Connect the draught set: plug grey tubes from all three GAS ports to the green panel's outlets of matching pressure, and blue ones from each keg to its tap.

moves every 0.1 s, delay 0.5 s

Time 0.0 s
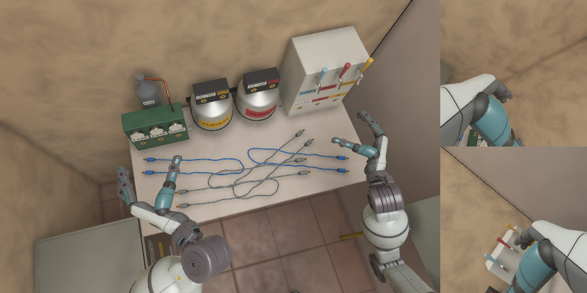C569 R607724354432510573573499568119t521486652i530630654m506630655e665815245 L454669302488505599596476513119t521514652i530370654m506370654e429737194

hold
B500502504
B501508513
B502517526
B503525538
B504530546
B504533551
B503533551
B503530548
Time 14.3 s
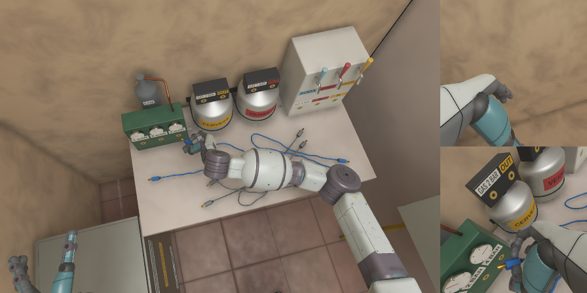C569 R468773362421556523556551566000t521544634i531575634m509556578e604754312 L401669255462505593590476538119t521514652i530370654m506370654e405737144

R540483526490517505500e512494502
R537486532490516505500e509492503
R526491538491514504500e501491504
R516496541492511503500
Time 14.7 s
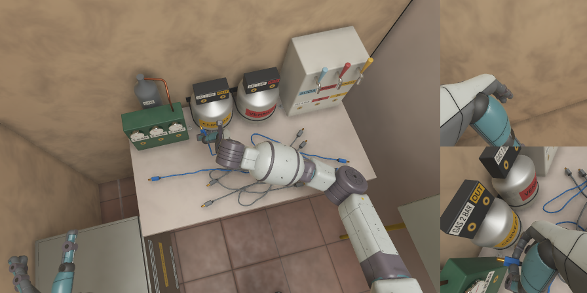C569 R483767367423555533564564543002t527543634i529575635m509556578e610758311 L401669255463506593590476538119t521514652i530370654m506370654e405737144

R505500534495507501500
R499502524
R498502511
R500500504501500500500
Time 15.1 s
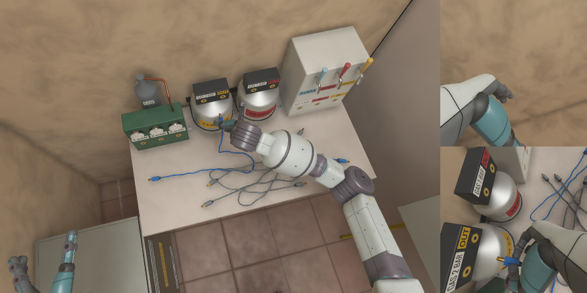C569 R500760377427554543565573519002t527543634i529575635m509556578e615756312 L401669255462505593590476538119t521514652i530370654m506370654e405737144

hold
hold
hold
hold
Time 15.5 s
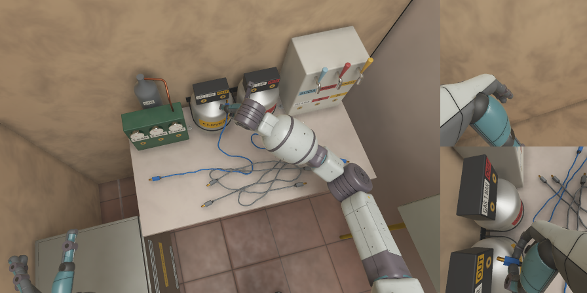C569 R503759392430555546565576506002t527543634i529575635m509556578e611753313 L401669255462506592589476538119t521514652i530370654m506370654e405737144

hold
R500501500
hold
hold
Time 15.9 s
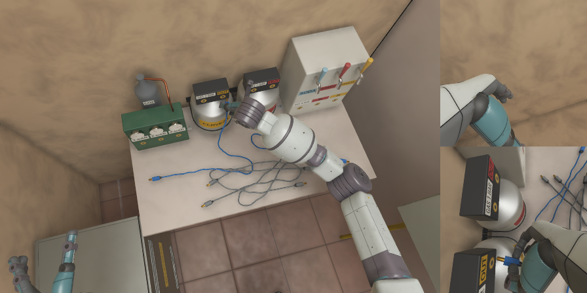C569 R504759393430555546565576506002t527543634i529575635m509556578e611753313 L401669255462505592589476538119t521514652i530370654m506370654e405737144

hold
R500499499496496499500
R500498498492492499500i502481490
R500496499489489498500
R499498499489489498500
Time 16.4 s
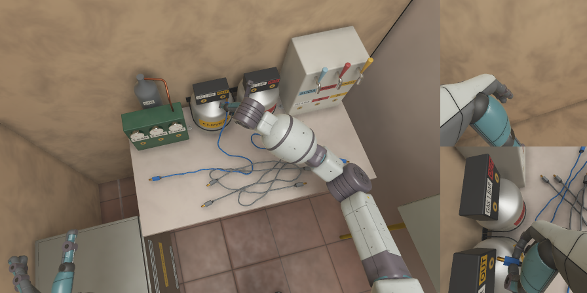C569 R503759393431555546565576507002t527543634i529575635m509556578e611753313 L401669255462505592589476538119t521514652i530370654m506370654e405737144

R499497499489489498500
R499498498490490498500
R500499499493493498500
hold
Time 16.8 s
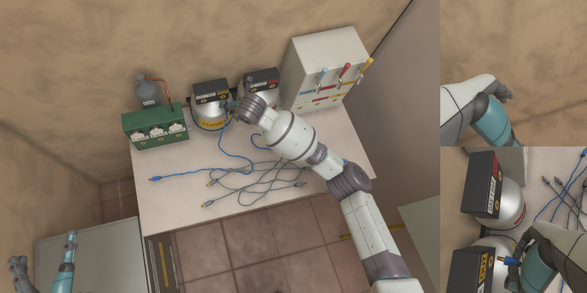C569 R503759392428559537565576506002t528543634i527575635m509556578e611752314 L401669255462505592589476538119t521514652i530370654m506370654e405737144

R501500500
hold
hold
Rt500523486i504479488
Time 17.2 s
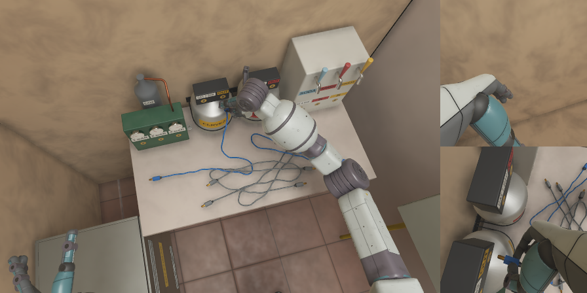C569 R503758390426565517566575504001t529544633i527575635m509556578e607747315 L401669255462505592589476538119t521514652i530370654m506370654e405737144

R499500502502499501500
R499499505504497502500
R500498507506495503500e511501501
R500497509507494504500
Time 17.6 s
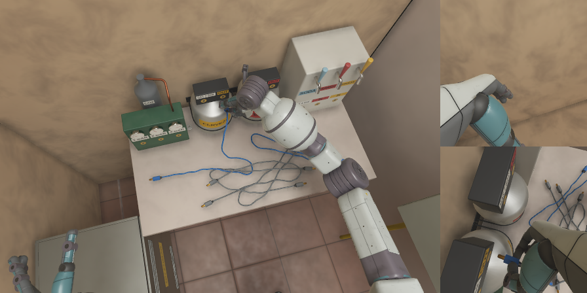C569 R503758390426565516567575504001t530545633i526576636m509556578e606746316 L401669255462505592589476538119t521514652i530370654m506370654e405737144

R500499508506495504500
R498502506i501478487
R498504505501499502500
R498501505499500505500
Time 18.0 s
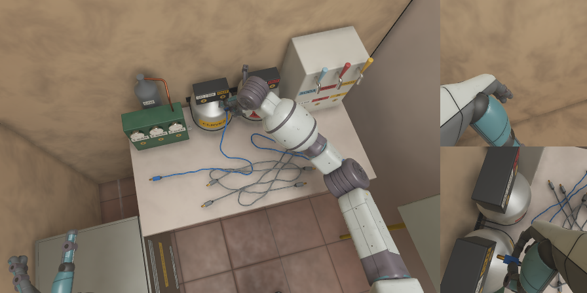C569 R503758392424564516565575509001t529545633i530576636m509556578e607746315 L401669255462505593589476538119t521514652i530370654m506370654e405737144

R501499505498501509500
R502498506498501512500
R502499505498501510500
hold
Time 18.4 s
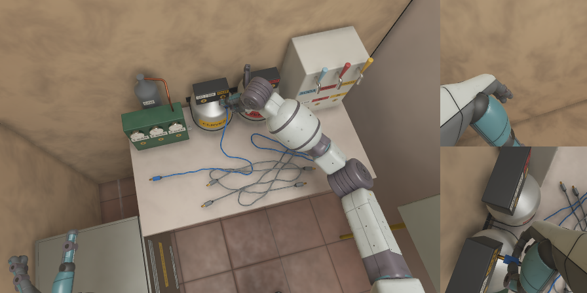C569 R502758395421559515561577517001t529545633i528576636m509556578e610747316 L401669255462505592589476538119t521514652i530370654m506370654e405737144

R500499503
hold
hold
R500500506499500506500
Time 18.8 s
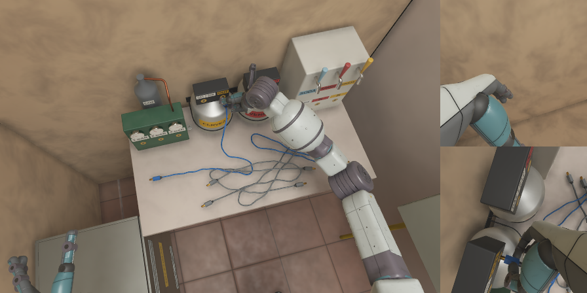C569 R502757396414549515551585515001t528545633i527576636m509556578e612751314 L401669255462505593589476538119t521514652i530370654m506370654e405737144

R500500508497500511500
R500500510497500509500
R499499510498501503500t501522487i504478487
R498499511499501500500
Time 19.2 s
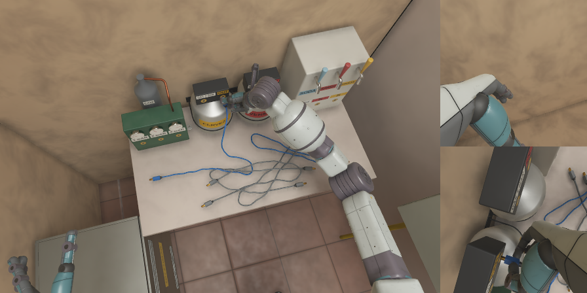C569 R502757396413548515550586514000t527545633i527576636m509556578e613752314 L401669255462505593589476538119t521514652i530370654m506370654e405737144

R497500511499501500500
R497500510
hold
hold
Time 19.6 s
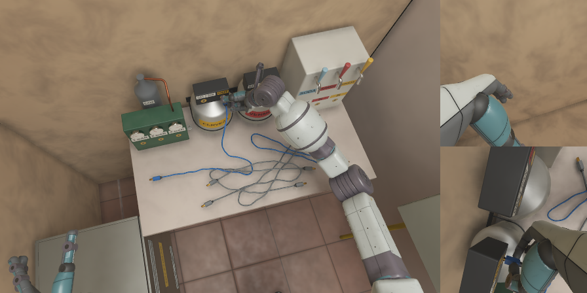C569 R502757398409539513540591511000t526545633i527576636m509556578e614755313 L401669255462505593590476538119t521514652i530370654m506370654e405737144

hold
R499501501501499500500t503517491i503483491
R499502498502498501500t501506497i501494497
R500502496502498501500t499500500i500500501
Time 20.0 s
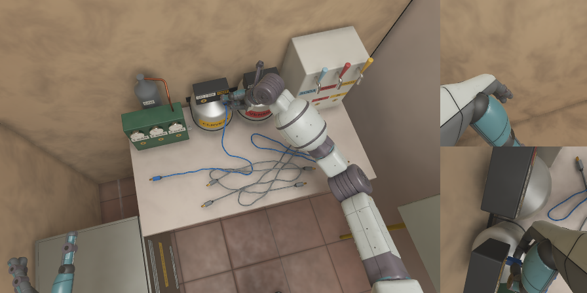C569 R501757400409539514541591509000t523546633i526576636m509556578e612754313 L401669254462505593589476538119t521514652i530370654m506370654e405737144

R500502496502500500500t499499500i500501500
R500501496504505501500e509506497
R498501495506511502500t499500499i500502499e511510495
R498501496507515502500t499498499i500503500
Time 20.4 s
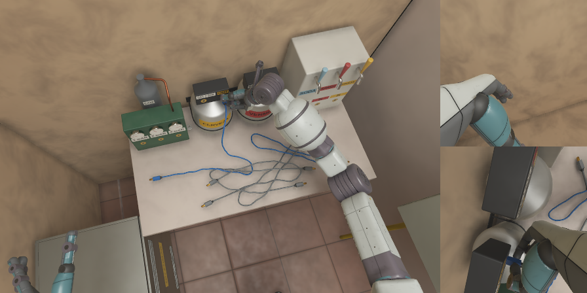C569 R501757400409539514541591510000t524545633i526576636m509556578e612754313 L401669255462505593589476538119t521514652i530370654m506370654e405737144

R498501496506515502500t499491501i499507500m500499504
R498500498504509502500t500487501i499509500m500498508
Ri499505500m500499510
Rt501496499m500499509
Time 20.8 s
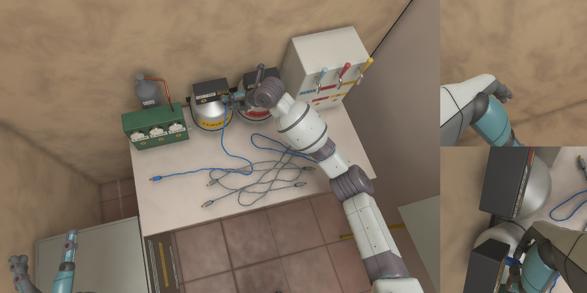C569 R501757399409537519540591513003t524543634i526577636m509556578e614755312 L401669255462506593589476538119t521514652i530370654m506370654e405737144

Ri500499500m500500506
Rm500500504
hold
Lm500501500
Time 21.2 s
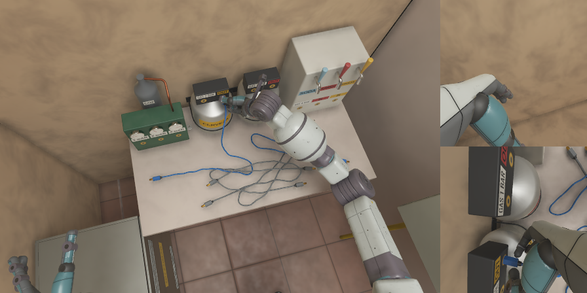C569 R501757399413533536540591513016t524534634i525585636m509554584e617760310 L401669255462505592589476538119t521514652i530370654m506370654e405737144

Li497500500m500518500
Li495500500m501557481
Li493500499m502567457
Li494500499m502553443
Lm502522457
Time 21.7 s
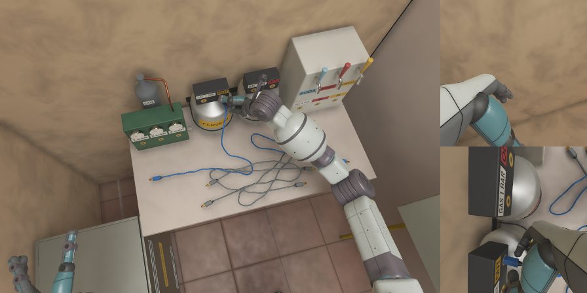C569 R501757399413533536540591513017t524532633i525585636m509554592e617760310 L401669255462505592589476538119t521514652i530370654m506370654e405737144

Rm500500501
Lm500501493
hold
R501499499 L500501501t500499500i500508502
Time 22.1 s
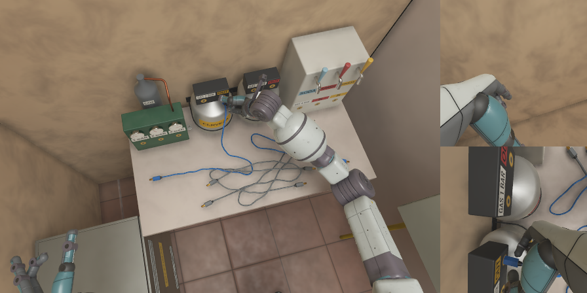C569 R501757399413533536540591513017t524532633i525585636m509554592e617760310 L401669255462505592589476538092t521514652i524371653m507433625e405737144

R509496491500501500500 L504511507t500495501i500512502
R519491481501501500500 L508524514t500492501i500514501
R523488467505503501500e528519489 L512536521498501500500t500490501i500512500e504517506
R521487456510506503500e520538477 L514541524496503501500t500490500i500511500e505516504
R517490449514508504500e505555465 L514544526494505501500t500490500i500510499e505517503
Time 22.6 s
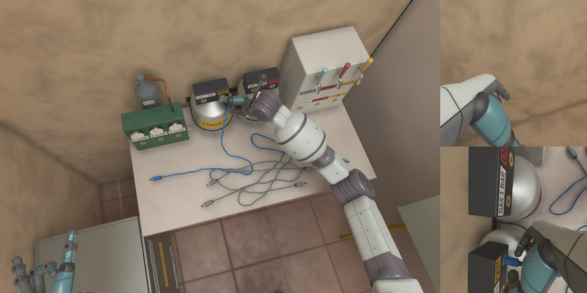C569 R501757399413533536540591513017t524532633i525585636m509554593e617760310 L401669255462505592589476538086t522514652i521371653m508445593e405737144

R512491449516510505500e492562457 L513545525493506501500t499489500i500511493e506517504
R509494452516511505500e485560453 L513546526493506501500t499489500i501510488e505516504
R508496455516511505500e481556450 L513545526492506501500t500490497i503510484e505515504
R508497456516511505500e479553446 L514544527492506501500t501489490i503509487e505514505
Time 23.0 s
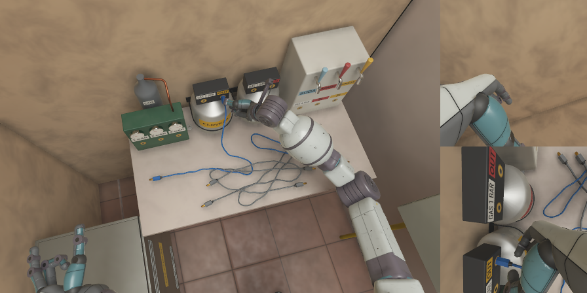C569 R507754392413531539540591515017t524532633i525585636m509554593e624763308 L403678260463506593590477537070t522506653i521386654m508445593e406742146

R508497455517511506500e477551441 L514544526491507501500t502489484i502509493e505514506
R507497454517511506500e472551432 L514545526491507501500t502490483i501508498e506515507
R506498453517511505500e474546429 L514545526491507501500t501491489i500503500e506515508
R506498452516511505500e487535438 L513544526492507501500t501491495i501503500e506514509
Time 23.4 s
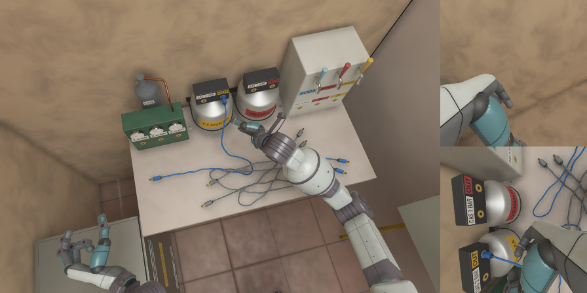C569 R512749372418517554537588528017t524532633i525585636m509554593e623786292 L409696271470514594593481533050t521493653i522401648m508445593e408749147

R507499452516511505500e500525450 L513545526491507501500t500498501i500502499e506514509
R506498460513509505500e504518461 L515544527491507502500t500496501i501509497m500500497e507514511
R504498469509506503500e500513467 L515545527492507502500t500504499i500501500m501500500e507514512
R502499483505503502500e498508479 L514545527492507501500t500500499m500500501e508515513
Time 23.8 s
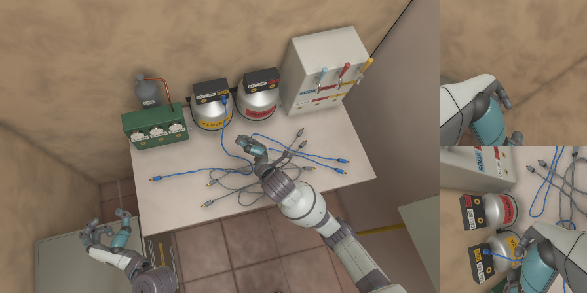C569 R516747354426498567536583543017t524532633i525585636m509554593e614807269 L416715282478525594596487526029t523478638i525413635m508445593e411755150

L513545526492506501500t500497499e509515514
L513543526493505501500t501493498i501504498m500500499e509514515
L513541525494505501500t500499499i500499500m500501500e509513515
L511535520495504500500t500499500m500501500e508512512
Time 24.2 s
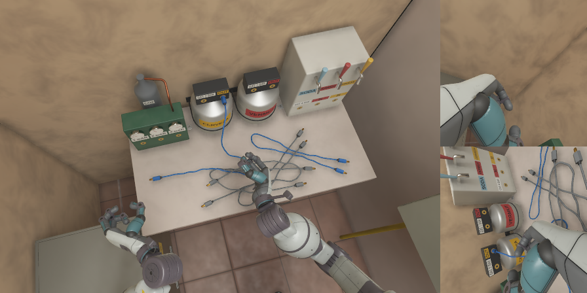C569 R518746336436479574538575554017t524532633i525585636m509554593e611818249 L422734293486536592598492518021t524472635i526417634m508445592e413761154

R500500499 L509525514497503500500i499497501m500500501e507510510
L504513507
L502505503499501500500
hold
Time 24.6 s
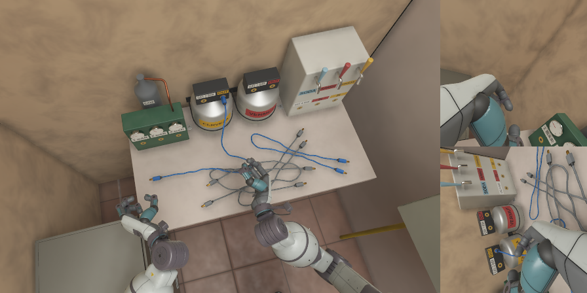C569 R519745332438475575539573556017t524532633i525585636m509554593e611819243 L427753304493546588599496511018t524469633i526417635m508445593e417767160

hold
R500500500
R500494500e474504468 L500493500e514516501
R500484500501500500500e444501432 L500482500501500501500e533531504
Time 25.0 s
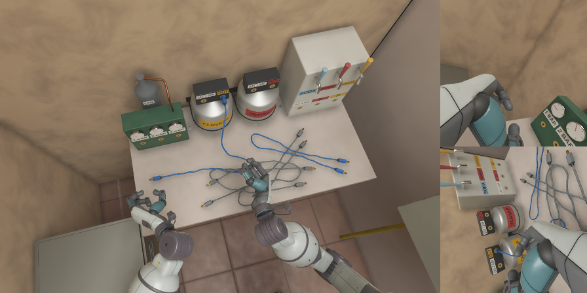C569 R519745332438475575539573556017t524532633i525585636m509554593e611820243 L431764310496550586600496507017t524468633i525416635m508446593e420771164

R500474499e425488413 L499473500e548535508
R501468498501501501500e421471415 L498467499502499501500e555529512
R501469499501501501500e428460427 L500467500e555520514
R501475500e442457440 L501472500e550512512
